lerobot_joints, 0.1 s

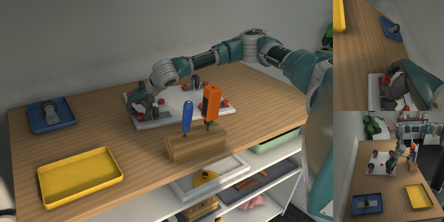R joints 86 57 -99 101 49 -60 49, 605 -256 39, 1 -21 -98, 100 8 -1, 26, tips 18 27 123, 23 68 125, 6 68 125, -10 40 63, -21 39 56. Torso joints 616. Base. Camera 232 443 557, 30 -79 -54, -93 -37 3
{"j1.pos": 86.4, "j2.pos": 57.1, "j3.pos": -99.0, "j4.pos": 101.0, "j5.pos": 49.4, "j6.pos": -60.3, "j7.pos": 49.0, "grip.pos": 27, "thumb_x.pos": 18.0, "thumb_y.pos": 26.9, "thumb_z.pos": 123.4, "index_x.pos": 23.4, "index_y.pos": 67.6, "index_z.pos": 125.0, "middle_x.pos": 6.2, "middle_y.pos": 68.2, "middle_z.pos": 124.8, "ring_x.pos": -10.0, "ring_y.pos": 39.7, "ring_z.pos": 62.8, "little_x.pos": -21.3, "little_y.pos": 38.7, "little_z.pos": 56.3, "t1.pos": 615.9, "forward.pos": 0.0, "left.pos": 0.0, "turn_left.pos": 0.0}

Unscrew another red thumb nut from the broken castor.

{"j1.pos": 86.0, "j2.pos": 49.0, "j3.pos": -98.2, "j4.pos": 96.8, "j5.pos": 46.9, "j6.pos": -80.3, "j7.pos": 74.9, "grip.pos": 29, "thumb_x.pos": 17.7, "thumb_y.pos": 26.4, "thumb_z.pos": 123.4, "index_x.pos": 22.8, "index_y.pos": 67.4, "index_z.pos": 124.9, "middle_x.pos": 6.1, "middle_y.pos": 68.9, "middle_z.pos": 124.7, "ring_x.pos": -10.1, "ring_y.pos": 39.8, "ring_z.pos": 62.9, "little_x.pos": -20.5, "little_y.pos": 39.0, "little_z.pos": 56.2, "t1.pos": 615.3, "forward.pos": 0.0, "left.pos": 0.0, "turn_left.pos": 0.0}
